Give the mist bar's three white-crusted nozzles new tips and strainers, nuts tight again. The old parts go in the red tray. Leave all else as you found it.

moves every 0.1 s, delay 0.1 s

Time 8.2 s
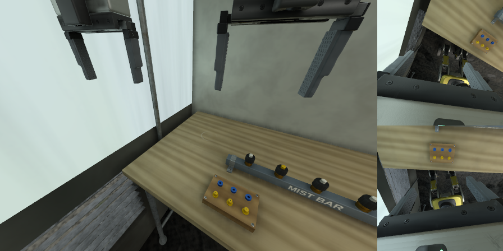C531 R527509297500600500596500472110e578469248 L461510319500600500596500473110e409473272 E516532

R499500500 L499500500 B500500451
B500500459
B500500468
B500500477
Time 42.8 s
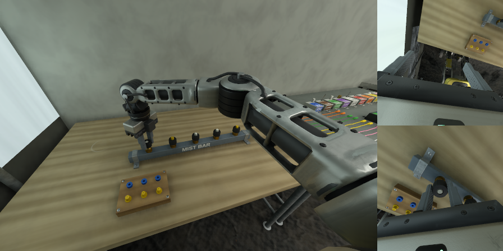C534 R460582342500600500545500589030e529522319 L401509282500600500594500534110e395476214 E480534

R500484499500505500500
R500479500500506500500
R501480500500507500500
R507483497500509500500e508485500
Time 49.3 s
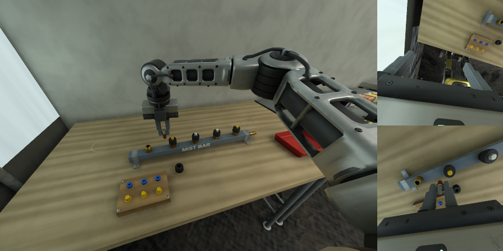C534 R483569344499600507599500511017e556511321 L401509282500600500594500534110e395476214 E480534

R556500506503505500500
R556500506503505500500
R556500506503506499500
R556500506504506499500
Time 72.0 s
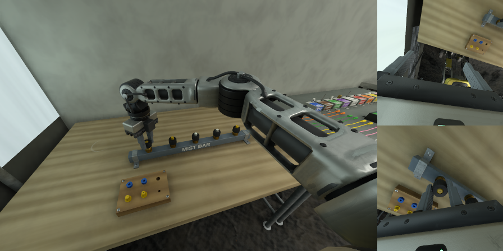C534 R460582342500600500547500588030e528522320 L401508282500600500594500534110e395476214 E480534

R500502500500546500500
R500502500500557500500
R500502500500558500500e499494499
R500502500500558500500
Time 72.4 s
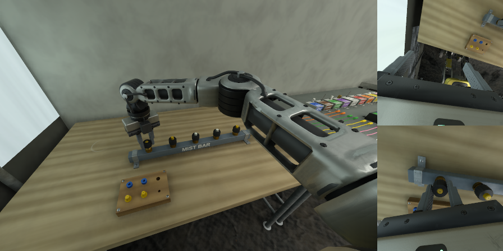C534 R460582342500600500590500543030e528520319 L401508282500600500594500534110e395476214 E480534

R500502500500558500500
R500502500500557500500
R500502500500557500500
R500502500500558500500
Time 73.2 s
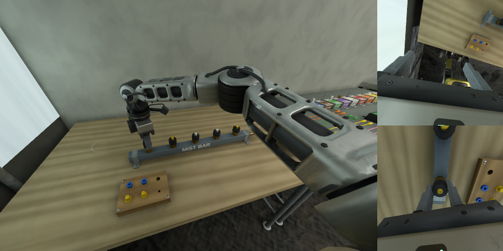C534 R460582342500600500534500406030e528518319 L401509282500600500594500534110e394476214 E480534

R499502500500558500500
R500502500500558500500
R500502500500558500500
R499502500500557500500
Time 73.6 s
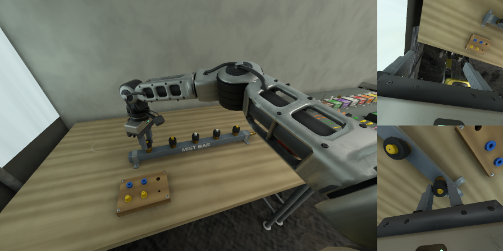C534 R460582342500600500453500412030e527516318 L401509282500600500594500534110e394476214 E480534

R499502500500557500500
R499502501500558500500e498491496
R500502501500558500500
R500502501500558500500
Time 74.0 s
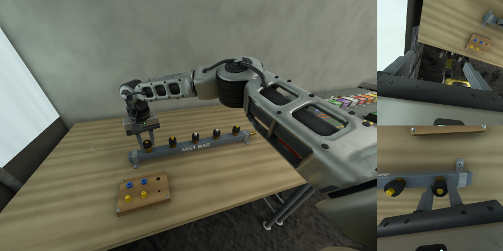C534 R460582342500600500403500476030e526512317 L401509282500600500594500534110e394477214 E480534

R500502501500558500500
R500502501500558500500
R500502501500558500500
R500502501500558500500
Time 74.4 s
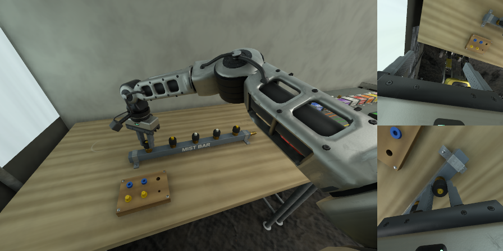C534 R460582342500600500417500556030e525510316 L401509282500600500594500534110e394476214 E480534

R500502500500558500500
R500502500500558500500
R500502500500554500500
R500502500500534500500
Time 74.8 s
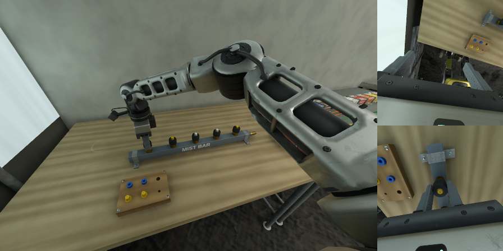C534 R460582342500600500485500599030e524507315 L401509282500600500594500534110e394476214 E480534

R500502500500513500500
hold
hold
R500500500
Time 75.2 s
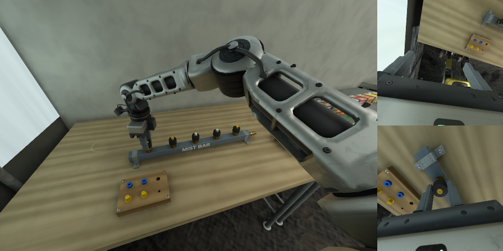C534 R460582341500600500506500600030e523507314 L401509282500600500594500534110e395476214 E480534

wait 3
R500501500500498500510
R500502500500494500500
R500501500500477500500
R500500500500458500500
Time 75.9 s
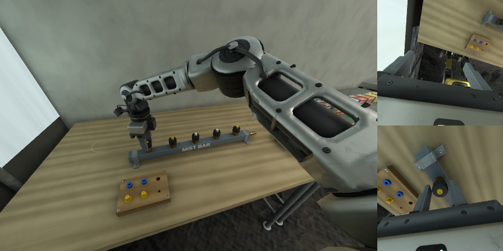C534 R460583341500600500498500600040e524508315 L401509282500600500594500534110e395476214 E480534

R500500500500447500500
R500500501500445500500
R500500500500444500500
R500500500500443500500
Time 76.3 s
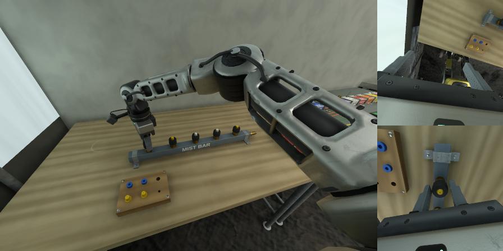C534 R460583342500600500430500572040e525511316 L401509282500600500594500534110e395476214 E480534

R500500500500443500500
R500500500500443500500
R500500500500444500500
R500501500500444500500
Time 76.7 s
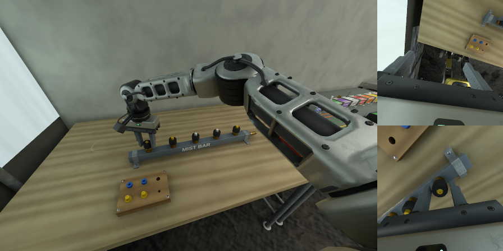C534 R460583341500600500400500496040e526514317 L401509282500600500594500534110e395476214 E480534

R500500500500443500500
R500500500500443500500
R500500500500443500500e500503501
R500500500500443501500
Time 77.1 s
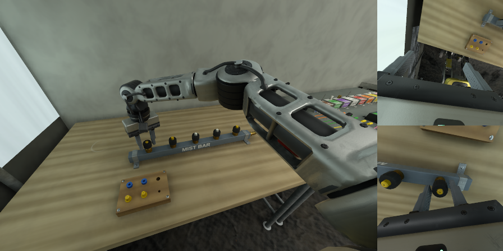C534 R460583341500600500435500424040e527516318 L401509282500600500594500534110e395476214 E480534

R499500500500443501500
R500500500500444500500
R500500500500444500500
R500500500500443500500
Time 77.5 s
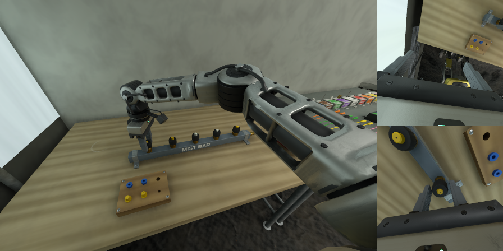C534 R460583341500600500512500401040e528518319 L401509282500600500594500534110e394476214 E480534

R500500500500443500500
R500500500500443500500
R500500500500444500500
R500500500500444500500
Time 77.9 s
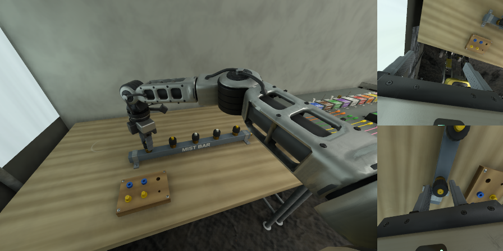C534 R460583341500600500581500442040e528520319 L401509282500600500594500534110e394476214 E480534

R500501500500443500500e499500500
R500500500500443500500
R500500500500443500500
R500500500500443500500
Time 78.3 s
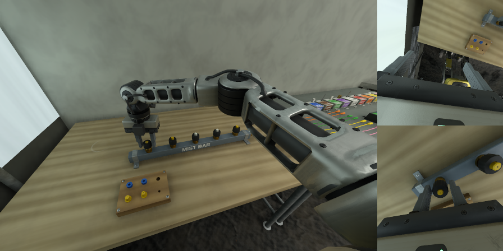C534 R460583341500600500598500520040e528521319 L401509282500600500594500534110e395476214 E480534

R500500500500443500500
R500500500500447500500
R500500500500467500500
R500500500500491500481
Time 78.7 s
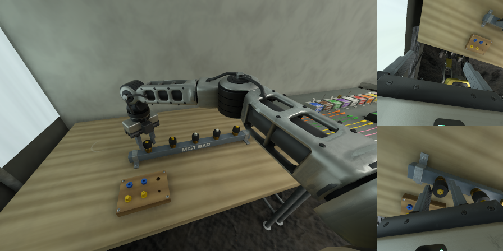C534 R460583341500600500556500583040e528522319 L401509282500600500594500534110e395476214 E480534

R500500500500521500500
R500500500500544500500
R500500500500555500500
R500500500500557500500
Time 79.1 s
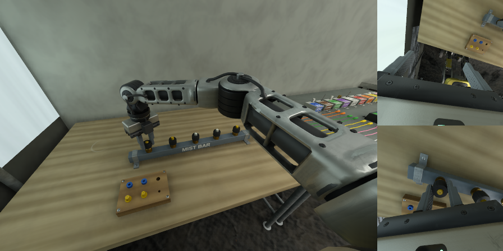C534 R460583342500600500583500556030e528522319 L401509282500600500594500534110e395476214 E480534

R500500500500558500500e499494499
R500500500500558500500
R500500500500558500500
R499500500500557500500
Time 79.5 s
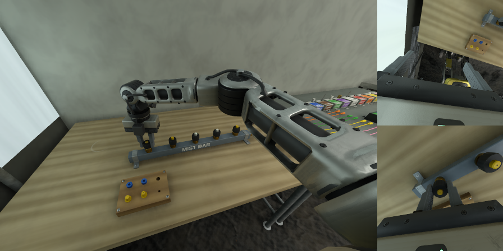C534 R460583342500600500597500476030e528520319 L401509282500600500594500534110e395476214 E480534

R499500500500557500500
R499500500500558500500
R499500500500558500500
R499500500500557500500
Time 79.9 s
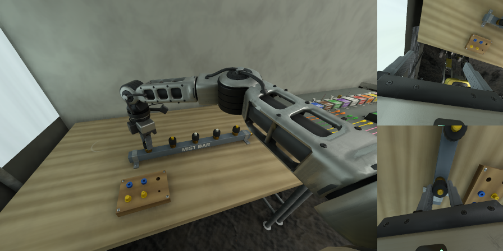C534 R460583342500600500547500412030e528519319 L401509282500600500594500534110e394476214 E480534

R499500500500557500500e498493498
R499500500500558500500
R499500500500558500500
R499500500500557500500
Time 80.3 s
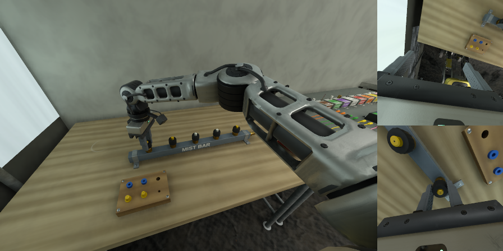C534 R460583341500600500466500406030e527516318 L401509282500600500594500534110e394476214 E480534

R499500500500557500500
R499500501500557500500
R499500501500558500500
R499500501500558500500e497492497
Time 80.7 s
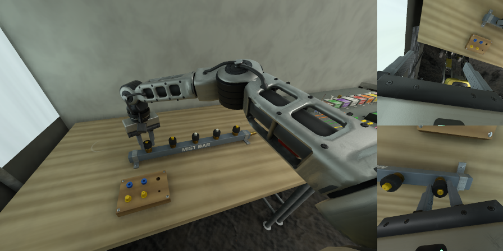C534 R460583341500600500408500462030e526515318 L401509282500600500594500534110e394476214 E480534

R499500501500558500500
R499500501500557500500
R500500501500557500500
R500500501500558500500
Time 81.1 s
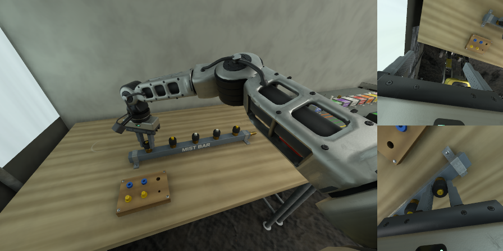C534 R460583341500600500410500543030e525512317 L401509282500600500594500534110e394477214 E480534

R500500501500558500500
R500500501500557500500
R500500501500557500500
R500500500500554500500
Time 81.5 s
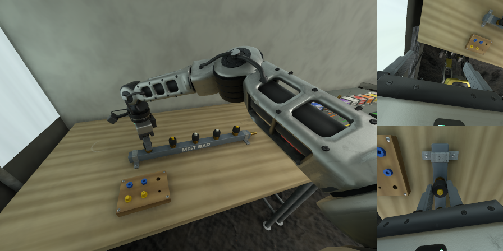C534 R460583341500600500471500596030e524509315 L401509282500600500594500534110e394477214 E480534

R500500500500535500500
hold
hold
R500500500500500500500
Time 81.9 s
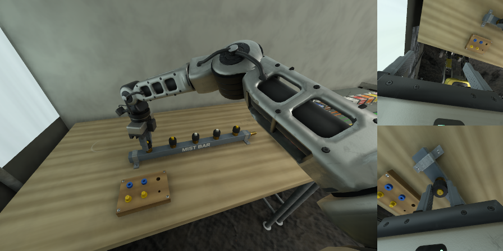C534 R460583341500600500513500599030e524508315 L401509282500600500594500534110e394476214 E480534

hold
R500500500500500500510
R500500500500498500500
R500500500500493500500
R500500500500476500500
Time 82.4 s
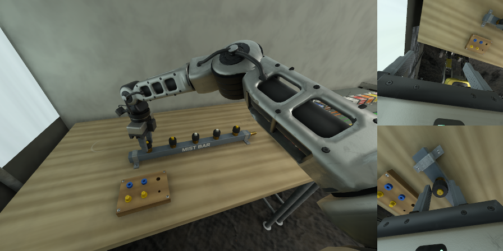C534 R460583341500600500508500600040e524508315 L401509282500600500594500534110e394476214 E480534

R500501500500458500500
R500501500500447500500e502505502
R500500500500444500500
R500499500500443500500
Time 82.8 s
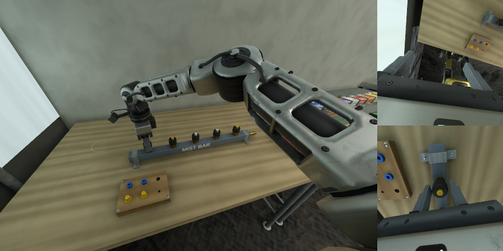C534 R460583341500600500442500582040e525510316 L401509282500600500594500534110e395476214 E480534

R500500500500443500500
R500501500500443500500
R500500500500443500500
R500500500500442500500
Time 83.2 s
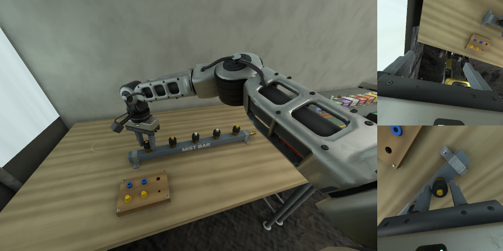C534 R460583341500600500401500512040e526513317 L401509282500600500594500534110e395476214 E480534

R500500501500442500500
R500500500500443500500
R500500500500443501500
R500500500500443501500
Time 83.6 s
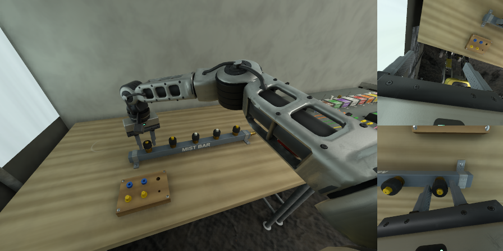C534 R460583341500600500425500434040e527516318 L401509282500600500594500534110e395476214 E480534

R500500500500443500500e501501500
R500500500500442500500
R500500500500442500500
R500501500500443500500
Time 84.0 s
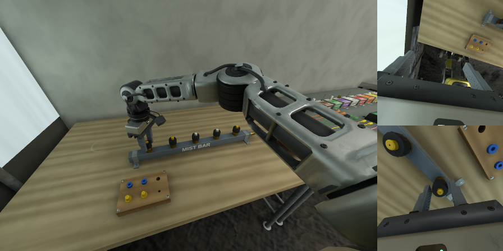C534 R460583341500600500499500400040e527518318 L401509282500600500594500534110e395476214 E480534

R500500500500443500500
R500500500500443500500
R500500500500443500500
R500500500500443500500
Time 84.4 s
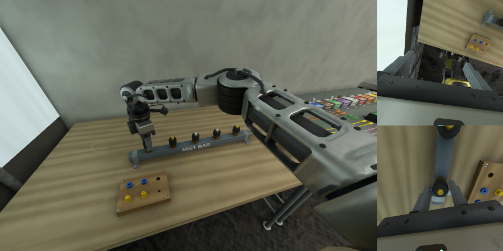C534 R460583341500600500573500432040e528520319 L401509282500600500594500534110e395476214 E480534

R500500500500442500500
R500500500500442500500
R500500500500443500500
R500500500500443500500
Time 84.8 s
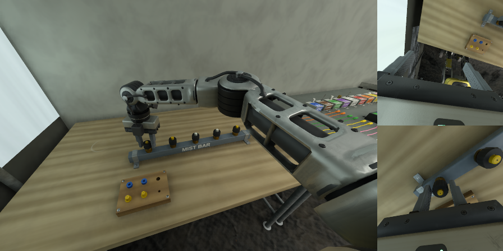C534 R460583342500600500600500509040e528522319 L401509282500600500594500534110e395476214 E480534

R500500500500442500500
R500500500500442500500e500500500
R500500500500447500500
R500500500500466500500
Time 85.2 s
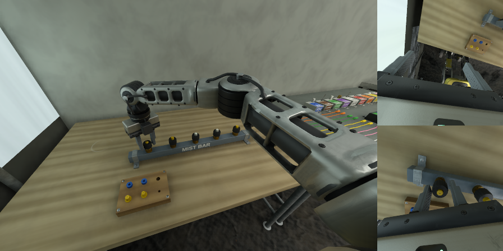C534 R460583342500600500562500579040e528522319 L401509282500600500594500534110e395476214 E480534

R500500500500491500481
R500500500500521500500
R500500500500544500500
R500500500500555500500
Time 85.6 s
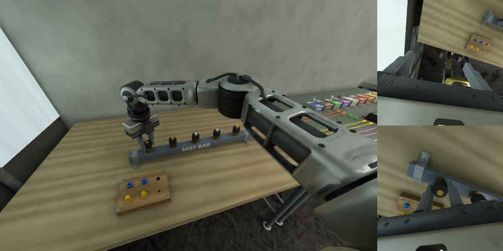C534 R460583342500600500576500565030e528522319 L401509282500600500594500534110e395476214 E480534

R500500500500558500500
R500500500500558500500
R500500500500557500500
R500500500500557500500e499494499
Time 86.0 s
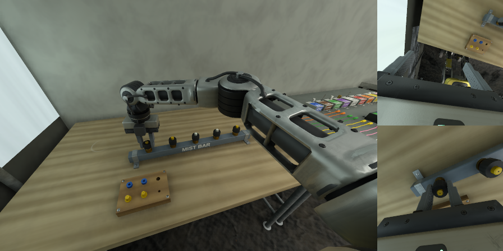C534 R460583342500600500599500487030e528521319 L401509282500600500594500534110e395476214 E480534

R499500500500558500500
R499500500500558500500
R499500500500557500500
R499500500500557500500
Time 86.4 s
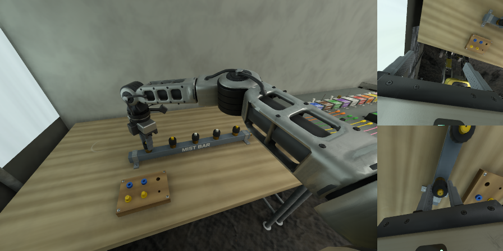C534 R460584342500600500556500417030e528520319 L401509282500600500594500534110e394477214 E480534

R499500500500557500500
R499500500500558500500
R499500500500558500500e498493498
R499500500500557500500
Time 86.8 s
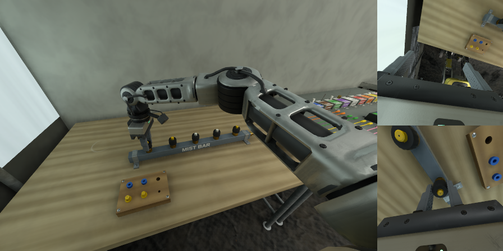C534 R460584341500600500476500403030e527518319 L401509282500600500594500534110e394476214 E480534

R499500500500557500500
R499500501500558500500
R499500501500558500500
R499500501500557500500
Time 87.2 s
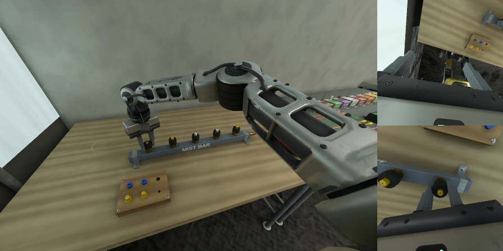C534 R460584341500600500412500453030e527516318 L401509282500600500594500534110e394477214 E480534

R499500501500557500500
R499500501500558500500e498491496
R499500501500558500500
R500500501500558500500
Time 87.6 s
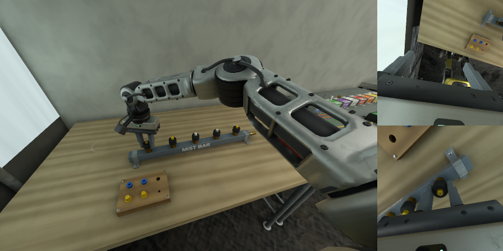C534 R460583341500600500406500534030e525513317 L401509282500600500594500534110e395476214 E480534

R500500501501557500500
R500500501500557500500
R500500501500557500500
R500500501500558500500
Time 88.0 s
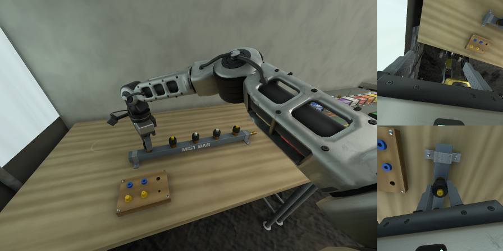C534 R460584341500600500462500592030e525510316 L401509282500600500594500534110e395476214 E480534

R500500501500554500500
R500500500500534500500
R500500500500513500500
hold
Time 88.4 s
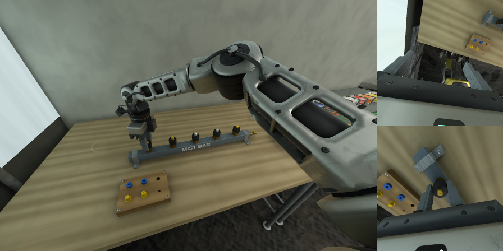C534 R460584341500600500512500599030e524508315 L401509282500600500594500534110e395476214 E480534

hold
R500500500500498500510
R500500500500493500500
R500500500500476500500
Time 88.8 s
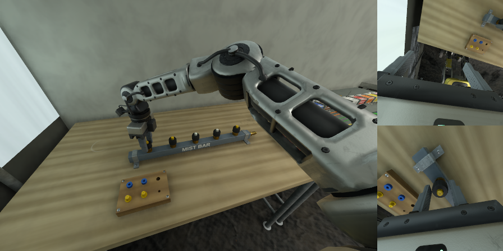C534 R460584341500600500508500600040e524509315 L401509282500600500594500534110e395476214 E480534

R500500500500458500500
R500501500500447500500
R500500500501444500500
R500500500501443500500
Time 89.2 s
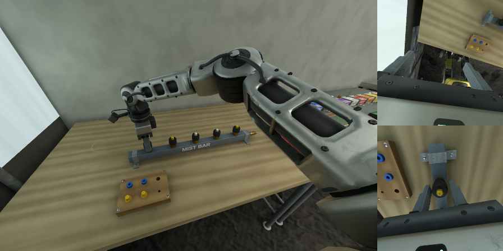C534 R460584341500600500442500582040e525511316 L401509282500600500594500534110e395476214 E480534

R500500500500443500500
R500500500500443500500
R500500500500443500500e501503501
R500500500500442500500
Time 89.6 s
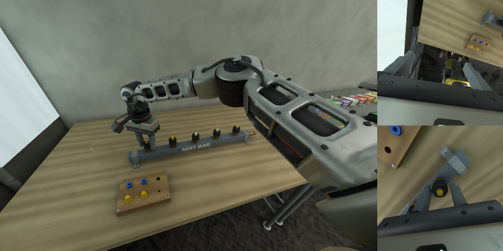C534 R460584341500600500401500512040e526514317 L401509282500600500594500534110e395476214 E480534

R500500500500442500500
R500500500500443500500
R500500500500443500500
R500500500500443500500
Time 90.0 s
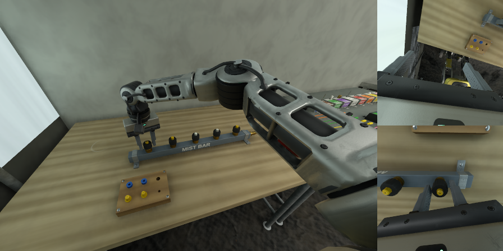C534 R460584341500600500425500434040e527516318 L401509282500600500594500534110e395476214 E480534

R500500500500443500500
R500501500500442500500
R500501500500442500500
R500500500500443500500
